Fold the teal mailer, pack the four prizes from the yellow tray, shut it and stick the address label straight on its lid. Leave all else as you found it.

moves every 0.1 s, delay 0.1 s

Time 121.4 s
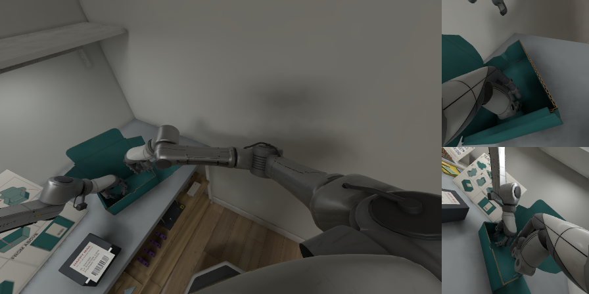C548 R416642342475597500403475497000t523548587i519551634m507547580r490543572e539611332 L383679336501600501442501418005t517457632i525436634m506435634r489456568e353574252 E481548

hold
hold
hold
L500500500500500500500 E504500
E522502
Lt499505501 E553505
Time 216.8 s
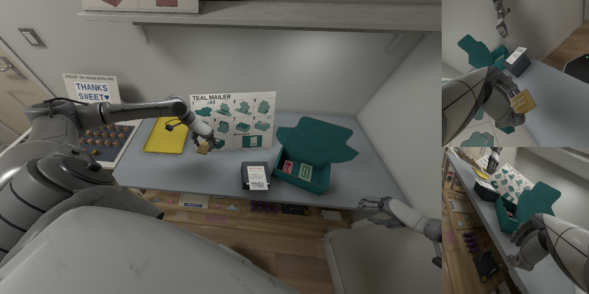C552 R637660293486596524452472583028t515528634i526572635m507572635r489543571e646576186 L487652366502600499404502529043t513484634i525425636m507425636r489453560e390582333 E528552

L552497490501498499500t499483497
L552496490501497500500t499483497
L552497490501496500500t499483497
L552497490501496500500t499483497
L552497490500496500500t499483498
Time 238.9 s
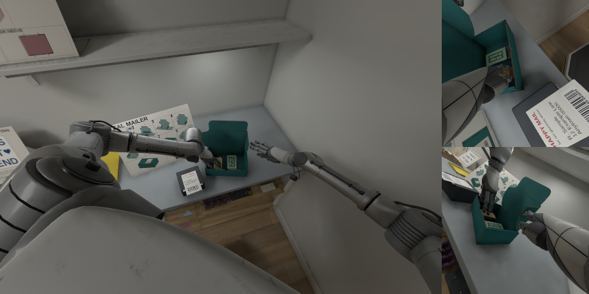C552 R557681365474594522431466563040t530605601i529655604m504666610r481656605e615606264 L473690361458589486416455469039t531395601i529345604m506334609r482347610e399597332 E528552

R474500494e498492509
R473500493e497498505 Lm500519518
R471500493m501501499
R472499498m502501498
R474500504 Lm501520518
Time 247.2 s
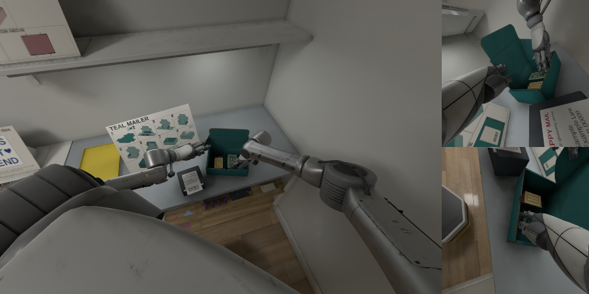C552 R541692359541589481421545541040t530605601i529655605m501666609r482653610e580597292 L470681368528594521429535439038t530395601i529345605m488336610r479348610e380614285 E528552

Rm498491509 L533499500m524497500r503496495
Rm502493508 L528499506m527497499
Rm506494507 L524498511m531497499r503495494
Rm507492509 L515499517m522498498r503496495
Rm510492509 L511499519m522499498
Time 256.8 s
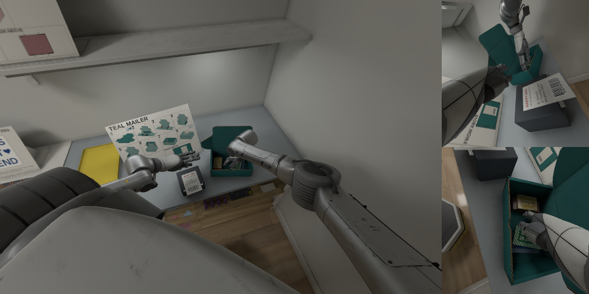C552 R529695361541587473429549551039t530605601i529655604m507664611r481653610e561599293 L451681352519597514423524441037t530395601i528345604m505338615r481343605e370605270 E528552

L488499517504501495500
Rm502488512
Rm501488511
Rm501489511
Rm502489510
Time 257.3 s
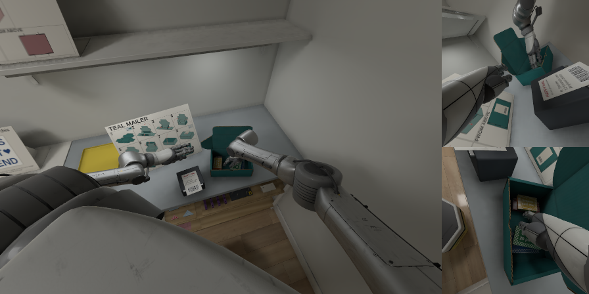C552 R529695361541587473429549550039t530605601i529655604m506664612r481653610e562599293 L445681362528594520424535445037t530395601i528345604m505338615r481343605e366595281 E528552

R504505492m502490510 L501500503500499501500
R505508492 L503500518500496501500
R506511491 L506500532500494500500
R506513490m501490510 L514500534500495500500
R506514490m500490510 L521500528500496501500
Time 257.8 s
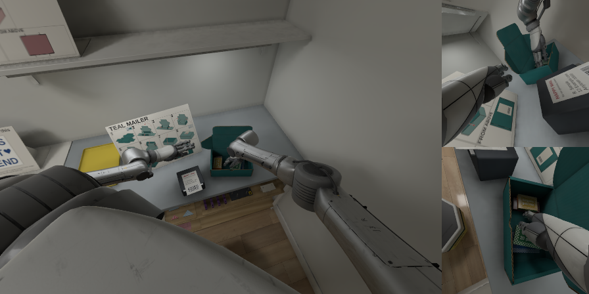C552 R530696362540588474428547551039t530605601i529655604m507665611r481653610e562600294 L447681371527594522427534440037t530395601i528345604m505338615r481343605e371603286 E528552

R506514489m499490510 L526500520
L528500514
R496509487m490486515 L519500509
Rm488485517r499503495
Rm486485517r499503495
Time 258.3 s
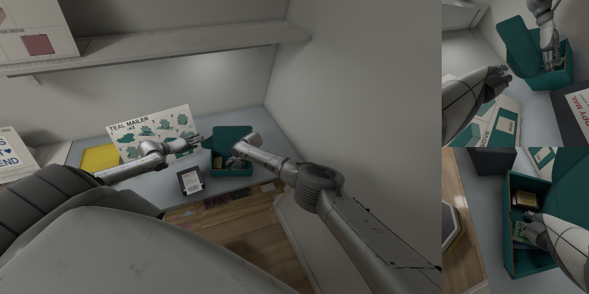C552 R533697363538589475427545552042t530605601i529655604m516670604r482654609e563601293 L458682380525594522429533439037t530395601i528345604m505338615r481343605e379612288 E528552

Rm485484518r499504494
Rm484483518r499504494
Rm484482519r500500499 L501500500
Rm483481520r500499500
Rm482480520r500499500 L501500501
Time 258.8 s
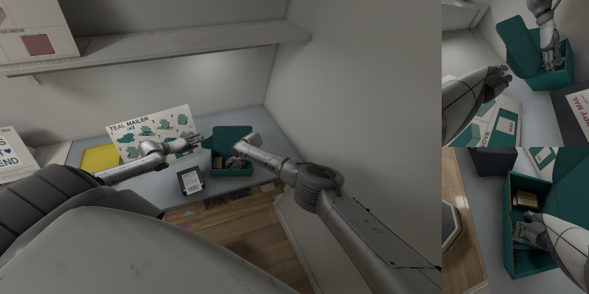C552 R533697363538589475427545551042t530605601i529655604m514670605r481654608e563601293 L458681380525594522429534439037t530395601i528345604m505338615r481343605e379613288 E528552

Rm481479521r500504494
Rm481477521r500506492
Rm480477521r500506492 L501501501
Rm480475522r500504495
Rm479475522r500499500 L503500495
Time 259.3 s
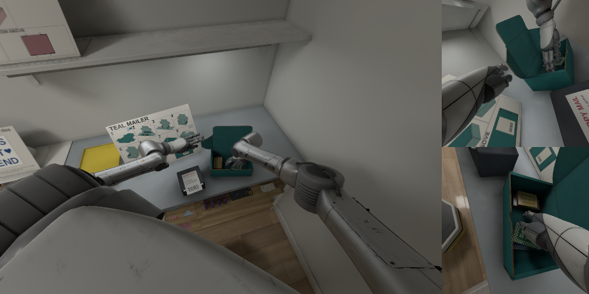C552 R533697363538589476426545550041t530605601i529655604m511669606r481654608e563601293 L459681380525594522429534439037t530395601i528345604m505338615r481343605e379613288 E528552

Rm481474523 L506500483
Rm478473523r499503496 L510501476500500499500
Rm480472523 L515500475
Rm480471524 L519500477i501501501
Rm479470524 L522500480i502501501
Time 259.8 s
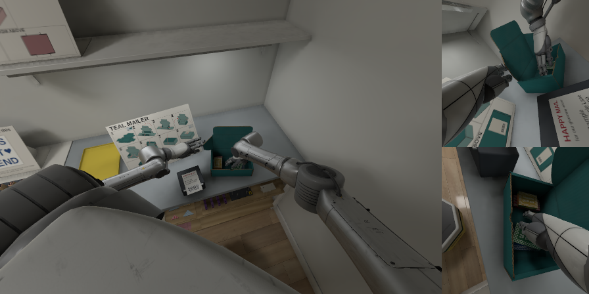C552 R533697363538589476426545550041t530605601i529655604m509669606r481652610e564601293 L462681371526594522429534439037t530395601i527346604m505338615r481343605e381617279 E528552

Rm479469524 L525501485i503500501
Rm479469524 L529501488i504500501
Rm481468524 L531501490i505499499
Rm483468524 L530500490i504498498
L529500495
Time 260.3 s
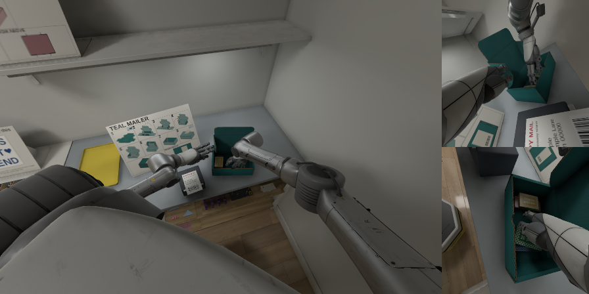C552 R533697363538589476426545551040t530605601i529655604m500667607r481653610e564601294 L477681362526594522429535438037t530395601i530346606m504338615r481343605e392630269 E528552

Rm487468524 L530500502i499500499m501496494
Rm487468524 L526501510m502495493
Rm488468524 L517501517i498500500m501495493
Rm498470523 L508501522m500500499r500499499
Rm498470523 L505501524
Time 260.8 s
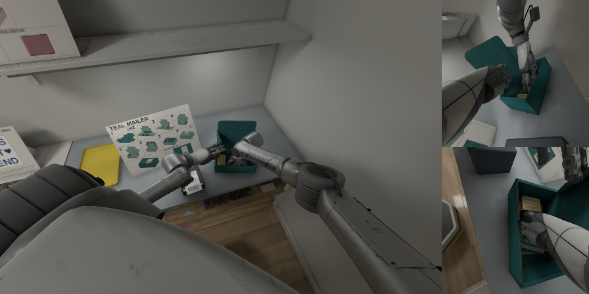C552 R534697364538589477427545552040t530605601i529655604m492666609r481653610e564601294 L488681364526594522429535439038t530395601i529345604m505337613r481343605e400635273 E528552

Rm499470523 L504500524m500501500r500499498
Rm499471523 L505500524m499495493
Rm499470524 L504501508m498494492
Rm500470524 L501502480m497494491r500502502
Rm498470525 L497501459m497495492
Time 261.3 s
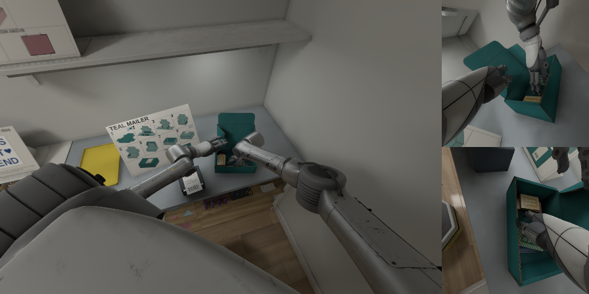C552 R535697364538590477428544554040t530605601i529655604m498667608r481653610e565601293 L490681374527594523429535439038t530395601i529345605m507338614r481342603e402634282 E528552

Rm496470525 L494500453m498499498r501502502
Rm497470525 L489500454m500501500r501502502
Rm498470525 L484501456r500500501
Rm499470525 L485501466m501496495r500499500
Rm500470525 L493501484r500499499
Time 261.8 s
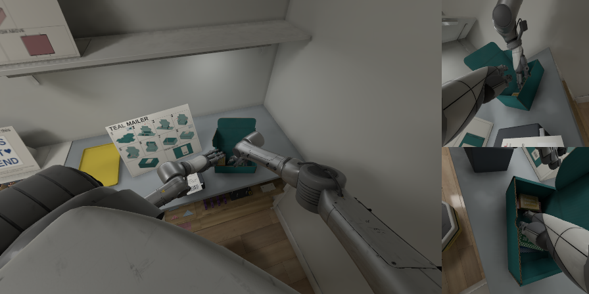C552 R535697364538590477429544554040t530605601i529655604m498667608r481653610e564601293 L484681350526594523429535439037t530395601i529345605m504339616r481345606e397633260 E528552

Rm502470524
Rm504471524
Rm504470524 Lm500501500
Rm503470524 Lm500497496
Rm504470524 L498500502
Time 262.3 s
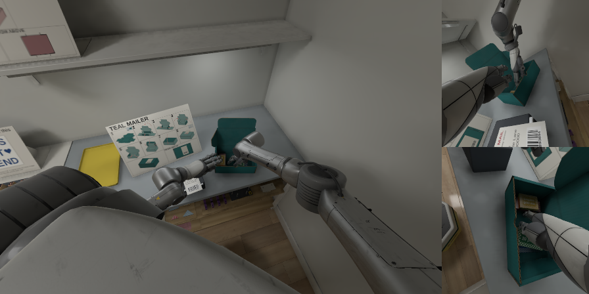C552 R535697365538590477429544555040t530605601i529655604m500667608r481653609e564601293 L483682346526594522429535439037t530395601i529345605m505338615r481344605e395632256 E528552

Rm504470524 L482503511500501500500
Rm505470524 L466507521500502501500
L460508529
Rm506470524 L464507533500501500500
Rm506470524 L473504538
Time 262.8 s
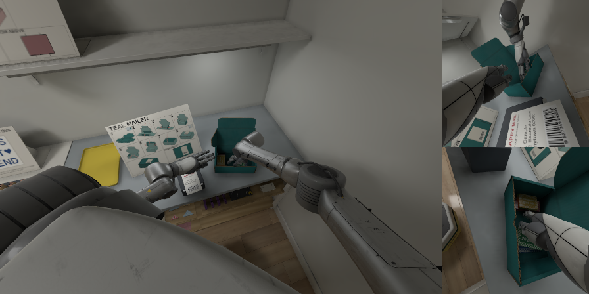C552 R535697365538590476430544556040t530605601i529655604m502667609r481653609e564601293 L471684354526594522428534440038t530395601i529345605m505338615r481344605e385624264 E528552

L482501541
Rm505470524 L494500540
L504500536
L512499527
L519499516
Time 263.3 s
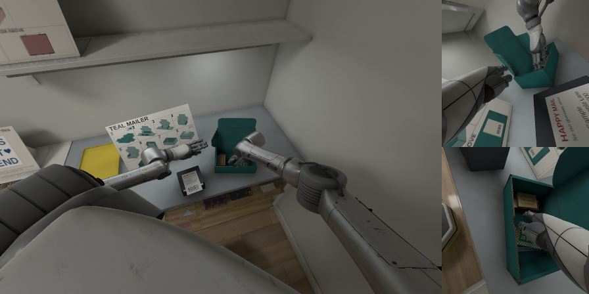C552 R536697365537590476430544556040t530605601i529655604m506667608r481653609e565601293 L463685374526594522427534441038t530395601i529345605m505338615r481344605e381616285 E528552

L523499504
L526500495
L526500489i501499499e519521488
Rm501470525 L527500487e519521487
L527500487e519519488
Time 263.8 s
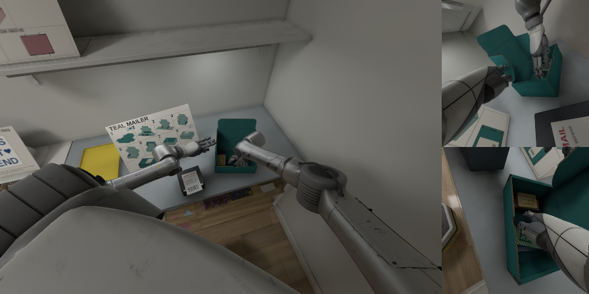C552 R536697365537590476430544556040t530605601i529655604m506667608r481653609e565601293 L475685375526594522427534440038t530395601i528345605m505338615r481344605e389624286 E528552

L527500489i502501500e520518490
L527500493i500499499m502496494e521516495
L527501497i500500499m502495493e520514500
L525501504i500501501m502495493e519511507
Rm505470524 L521500510i500502502m502495493e518508512
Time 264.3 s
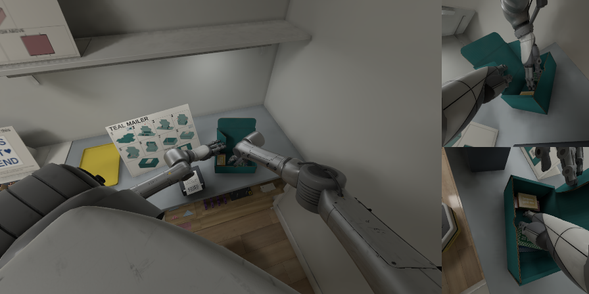C552 R535697365537590476430544556040t530605601i529655604m503667608r481653609e564601293 L490685371526594522428535440038t530395601i529344604m504337614r481344605e402634282 E528552

L515500515i500501500m501499498e513503516
L510500519i500501500m499500500e510500519
L507500522i500497496m499501500e508498521
Rm505470524 L506500520m499496495r499499499e507498520
L504500513e505499513
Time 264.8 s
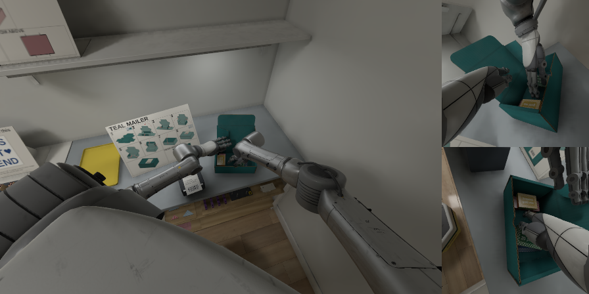C552 R535697365537590476430544556040t530605601i529655604m504667609r481653609e564601293 L496685380526594522427535441034t530395601i529350610m505339616r482344606e407635292 E528552

Le503500505
Lr498498498
L501500500m500501500r497498498
L501500497
L499499481m500496495r497498498
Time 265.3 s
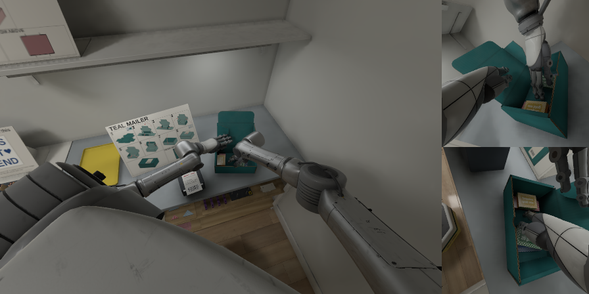C552 R535697365537590476430544556040t530605601i529655604m504667608r481653609e564601293 L497685382526594523427535441035t530395601i529348609m505340617r482343605e408635292 E528552

L497499463r497499498
L496495456500499499500
L498491458502498497500
Rm502470524 L500485464503497496500
L501479472504497495500m500501500r501500501
